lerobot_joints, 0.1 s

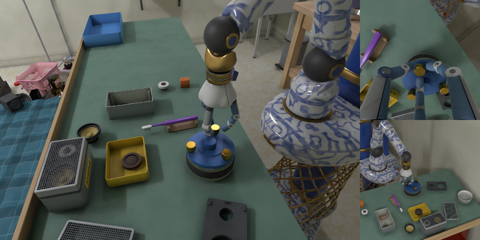R joints 4 11 12 114 -2 55 -87, 443 46 974, 0 0 -100, -10 100 0, 30, tips 0 -23 147, 20 12 147, -20 11 146. Torso joints 497. Base. Camera 684 469 1413, -24 -72 -65, -94 35 -4
{"j1.pos": 3.8, "j2.pos": 11.1, "j3.pos": 11.6, "j4.pos": 113.9, "j5.pos": -2.3, "j6.pos": 55.3, "j7.pos": -86.5, "grip.pos": 21, "thumb_x.pos": 0.0, "thumb_y.pos": -23.0, "thumb_z.pos": 146.8, "index_x.pos": 20.4, "index_y.pos": 11.6, "index_z.pos": 146.8, "middle_x.pos": -19.8, "middle_y.pos": 11.1, "middle_z.pos": 146.1, "t1.pos": 496.6, "forward.pos": 0.0, "left.pos": 0.0, "turn_left.pos": 0.0}

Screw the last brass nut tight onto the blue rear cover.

{"j1.pos": 6.8, "j2.pos": 11.2, "j3.pos": 15.1, "j4.pos": 114.0, "j5.pos": -3.3, "j6.pos": 55.1, "j7.pos": -114.4, "grip.pos": 21, "thumb_x.pos": 0.0, "thumb_y.pos": -22.8, "thumb_z.pos": 146.3, "index_x.pos": 20.1, "index_y.pos": 11.8, "index_z.pos": 146.4, "middle_x.pos": -19.2, "middle_y.pos": 10.9, "middle_z.pos": 145.8, "t1.pos": 496.6, "forward.pos": -0.2, "left.pos": 0.0, "turn_left.pos": 0.0}
